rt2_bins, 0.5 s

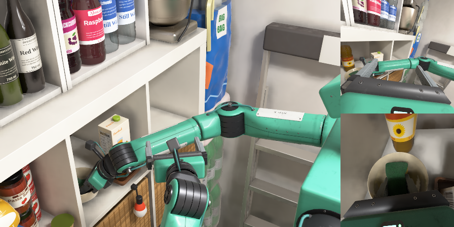R 819 150 35, 68 27 -68, 34 -94 -2, 43. L 470 139 328, 64 -77 -7, -77 -64 0, 110. Camera 30 825 914, 47 -72 -52, -84 -53 -2

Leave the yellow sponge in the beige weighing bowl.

0 128 128 129 128 128 128 78 128 128 128 128 128 128 0
